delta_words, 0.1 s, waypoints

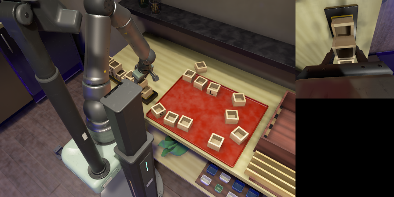R -107 911 897, -25 94 23, -69 0 -73, 56. Base. Camera 1795, -5 76 64, 100 7 0

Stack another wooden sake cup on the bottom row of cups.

R down 5 tipaway 0 close 10 B500500500
